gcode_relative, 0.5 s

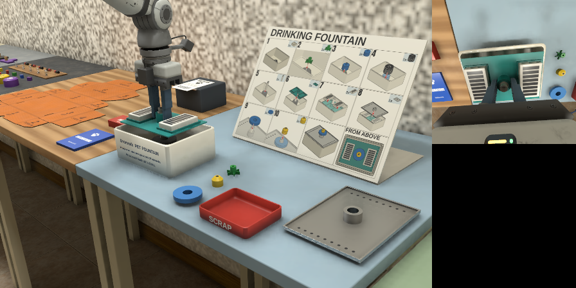R 634 252 113, -1 0 -100, 19 -98 0, 29. Camera 150 -690 444, 52 77 -37, 82 -57 -6

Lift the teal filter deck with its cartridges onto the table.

G91 G1 X7.4 Y-16.7 Z48.2 A0.0 B-0.1 C-4.0 S0.2
